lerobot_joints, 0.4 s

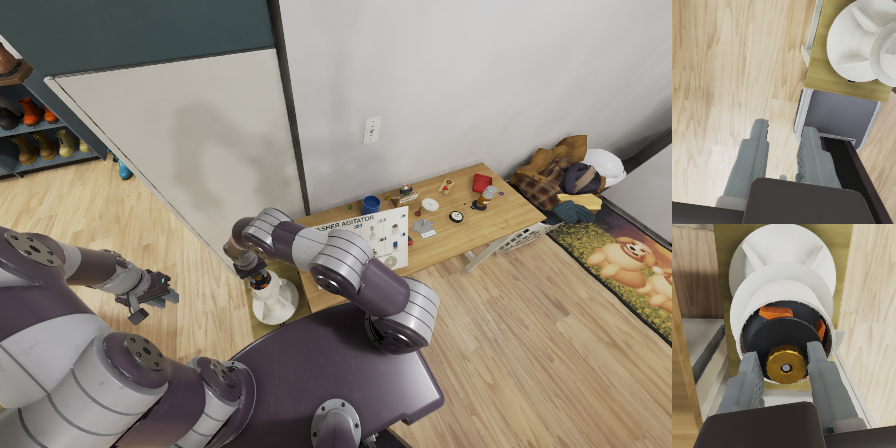R joints -41 60 27 58 1 35 -152, 425 129 136, 0 1 -100, -21 98 1, 37. L joints 28 11 40 98 0 30 -28, 364 353 297, 0 0 -100, 0 -100 0, 26. Torso joints 866. Base. Camera 10 -24 951, 53 -21 -82, -37 -93 0
{"right_j1.pos": -40.9, "right_j2.pos": 60.0, "right_j3.pos": 26.9, "right_j4.pos": 58.3, "right_j5.pos": 0.6, "right_j6.pos": 34.6, "right_j7.pos": -151.5, "right_grip.pos": 39, "left_j1.pos": 28.4, "left_j2.pos": 11.1, "left_j3.pos": 40.1, "left_j4.pos": 98.5, "left_j5.pos": 0.2, "left_j6.pos": 30.0, "left_j7.pos": -28.5, "left_grip.pos": 27, "t1.pos": 866.3, "forward.pos": 0.0, "left.pos": 0.0, "turn_left.pos": 0.0}

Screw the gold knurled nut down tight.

{"right_j1.pos": -41.0, "right_j2.pos": 60.1, "right_j3.pos": 26.9, "right_j4.pos": 58.2, "right_j5.pos": 0.2, "right_j6.pos": 34.7, "right_j7.pos": -166.9, "right_grip.pos": 22, "left_j1.pos": 28.3, "left_j2.pos": 11.1, "left_j3.pos": 40.1, "left_j4.pos": 98.5, "left_j5.pos": 0.1, "left_j6.pos": 30.0, "left_j7.pos": -28.3, "left_grip.pos": 27, "t1.pos": 866.3, "forward.pos": 0.0, "left.pos": 0.0, "turn_left.pos": 0.0}
